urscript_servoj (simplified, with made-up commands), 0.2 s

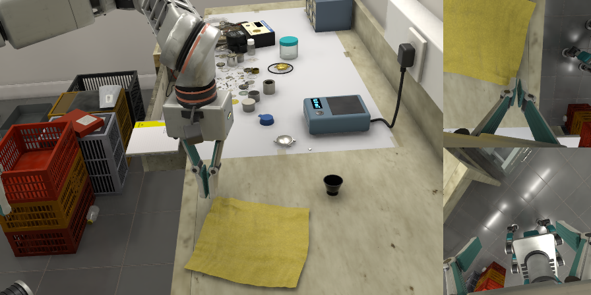R joints 128 3 -93 89 -101 108 -129, 491 58 195, 0 0 -100, 0 -100 0, 144. L joints 116 68 -105 104 125 -102 0, 554 446 46, 0 0 -100, -92 -39 0, 4. Torso joints 178. Camera 1000 -33 559, -54 64 -55, 80 60 -8
right: servoj([2.2276, 0.0472, -1.6237, 1.5549, -1.7608, 1.8782, -2.2493])
right: rq_move(0)
left: servoj([2.0282, 1.1871, -1.8354, 1.8178, 2.1865, -1.7889, 0.0075])
left: rq_move(248)
set_torso([0.178])

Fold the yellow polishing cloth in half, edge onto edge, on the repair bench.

left: servoj([2.0217, 1.0913, -1.8270, 1.7839, 2.2045, -1.7859, 0.0478])
left: rq_move(220)
